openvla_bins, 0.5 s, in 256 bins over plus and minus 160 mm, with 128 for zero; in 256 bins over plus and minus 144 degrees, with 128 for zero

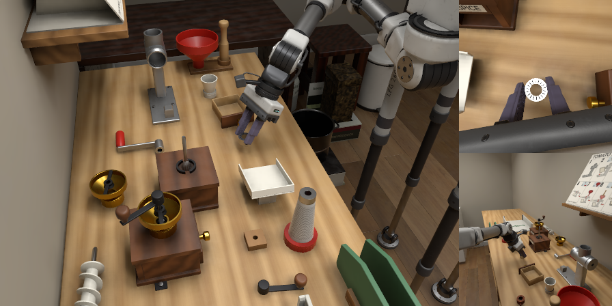R 39 -46 1070, -43 82 38, -51 -56 64, 32. Camera 714, 0 -75 -66

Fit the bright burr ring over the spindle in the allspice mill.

91 107 53 128 128 128 0
